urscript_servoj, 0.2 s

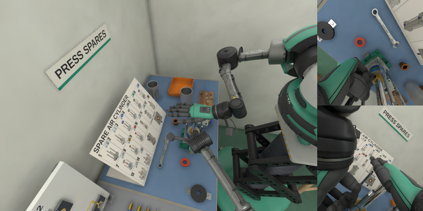R joints 77 18 -92 117 7 -99 94, 460 65 152, 44 2 -90, 90 0 44, 30, tips 55 104 74, 27 143 97, 4 153 101, -18 144 98, -40 123 85. L joints 53 57 -59 116 86 -72 139, 416 77 97, -1 -91 -42, 1 -42 91, 0, tips 21 -44 80, 17 -48 125, 6 -44 75, -10 -40 66, -22 -39 60. Torso joints 262. Base. Camera 426 465 729, 25 -63 -74, -96 -26 -10
servoj([1.3426, 0.3090, -1.6143, 2.0490, 0.1207, -1.7216, 1.6459]) # right
rq_move(176) # right
set_thumb([0.055, 0.104, 0.074]) # right
set_index([0.027, 0.143, 0.097]) # right
set_middle([0.004, 0.153, 0.101]) # right
set_ring([-0.018, 0.144, 0.098]) # right
set_little([-0.040, 0.123, 0.085]) # right
servoj([0.9174, 0.9935, -1.0283, 2.0245, 1.4925, -1.2492, 2.4339]) # left
rq_move(255) # left
set_thumb([0.021, -0.044, 0.080]) # left
set_index([0.017, -0.048, 0.125]) # left
set_middle([0.006, -0.044, 0.075]) # left
set_ring([-0.010, -0.040, 0.066]) # left
set_little([-0.022, -0.039, 0.060]) # left
set_torso([0.262])
set_base([0.000, 0.000, 0.0000])

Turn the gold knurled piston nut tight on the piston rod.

servoj([1.3339, 0.3087, -1.6443, 2.0477, 0.0813, -1.7208, 1.6676]) # right
rq_move(175) # right
set_index([0.026, 0.143, 0.097]) # right
set_ring([-0.018, 0.145, 0.098]) # right
servoj([0.9148, 0.9793, -1.0251, 2.0210, 1.4487, -1.2159, 2.5256]) # left
set_thumb([0.021, -0.045, 0.080]) # left
set_index([0.017, -0.048, 0.124]) # left
set_middle([0.006, -0.043, 0.075]) # left
set_little([-0.022, -0.038, 0.060]) # left
set_base([0.000, 0.000, -0.0002])
